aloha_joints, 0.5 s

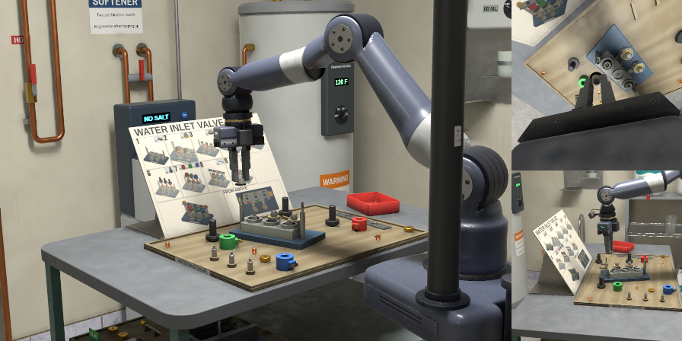R joints -25 49 52 2 81 25, 572 248 160, -6 0 -100, 0 -100 0, 16. Torso joints 544. Base. Camera -988 910 501, 90 -40 -19, -41 -91 -2
[-0.439, 0.858, 0.913, 0.029, 1.422, 0.433, 0.15, 0.544, 0.000, 0.000, 0.000]

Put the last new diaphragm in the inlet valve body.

[-0.385, 0.793, 1.260, 0.049, 1.192, 0.365, 0.10, 0.544, 0.000, 0.000, 0.000]
